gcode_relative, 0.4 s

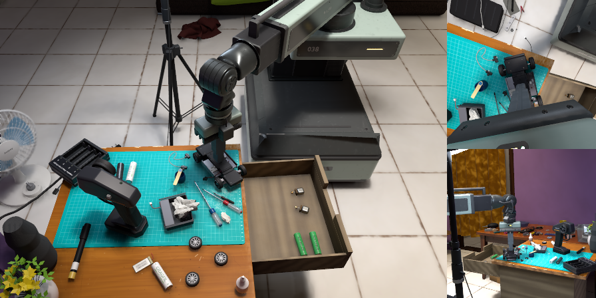R 516 -363 461, 0 0 -100, -56 83 0, 0. Camera 1148 -354 1176, -68 0 -74, 0 100 0

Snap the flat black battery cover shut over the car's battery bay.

G91 G1 X0.0 Y0.0 Z-6.9 A0.0 B0.0 C0.0 S0.4
